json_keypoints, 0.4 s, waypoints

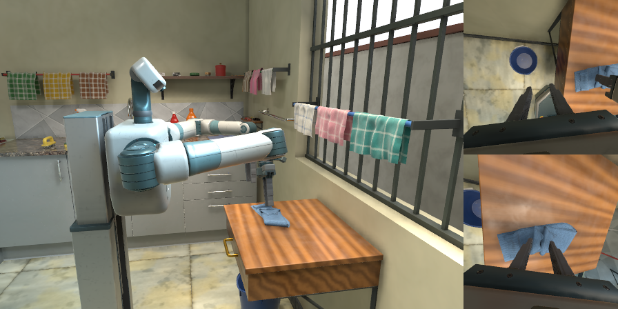R 544 128 867, -1 -39 -92, -3 -92 39, 44. L 515 367 901, 3 -17 -98, 21 -96 18, 46. Base. Camera 203 -1046 1372, 14 96 -23, 99 -15 -1
{"right": {"points": [545.3, 175.2, 977.3, 544.9, 158.0, 854.3, 543.3, 98.9, 879.3]}, "left": {"points": [510.7, 387.4, 1019.2, 521.9, 334.9, 906.9, 507.8, 398.6, 895.3]}, "base": [0.0, 0.0, 0.000]}

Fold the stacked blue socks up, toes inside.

{"right": {"points": [540.6, 117.6, 1037.5, 540.6, 120.5, 913.3, 537.6, 58.2, 928.4]}, "left": {"points": [510.7, 387.1, 1019.4, 521.9, 334.7, 907.0, 507.8, 398.4, 895.4]}}
